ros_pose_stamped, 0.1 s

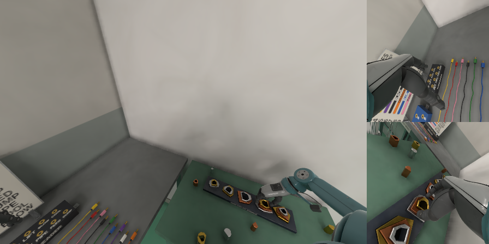R 232 -532 49, 1 0 -100, 61 79 0, 30, tips 15 16 124, 15 77 126, 6 44 67. L 409 341 257, 0 0 -100, -100 0 0, 96, tips 15 12 123, 21 -106 124, 4 -106 125. Base. Head -25 30. Camera 108 -38 689, 79 -37 -50, -42 -91 0
right_pose: {position: {x: 0.2322, y: -0.5325, z: 0.0493}, orientation: {x: 0.324, y: 0.946, z: 0.001, w: 0.005}}
right_gripper: {position: 0.0296}
right_thumb: {thumb_x: 0.0152, thumb_y: 0.0157, thumb_z: 0.1244}
right_index: {index_x: 0.0151, index_y: 0.0768, index_z: 0.1256}
right_middle: {middle_x: 0.0062, middle_y: 0.0439, middle_z: 0.0666}
left_pose: {position: {x: 0.4085, y: 0.3412, z: 0.2570}, orientation: {x: -0.707, y: 0.707, z: 0.000, w: 0.000}}
left_gripper: {position: 0.0960}
left_thumb: {thumb_x: 0.0152, thumb_y: 0.0120, thumb_z: 0.1231}
left_index: {index_x: 0.0212, index_y: -0.1057, index_z: 0.1242}
left_middle: {middle_x: 0.0041, middle_y: -0.1062, middle_z: 0.1253}
base: {forward: 0.0000, left: 0.0000, turn_left: 0.000}
head: {pan: -0.435, tilt: 0.523}

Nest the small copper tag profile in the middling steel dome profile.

right_pose: {position: {x: 0.2323, y: -0.5325, z: 0.0508}, orientation: {x: 0.324, y: 0.946, z: 0.001, w: 0.005}}
right_gripper: {position: 0.0294}
right_thumb: {thumb_x: 0.0152, thumb_y: 0.0174, thumb_z: 0.1244}
right_index: {index_x: 0.0151, index_y: 0.0759, index_z: 0.1256}
right_middle: {middle_x: 0.0062, middle_y: 0.0434, middle_z: 0.0730}
base: {forward: -0.0001, left: 0.0001, turn_left: 0.000}
head: {pan: -0.433, tilt: 0.525}
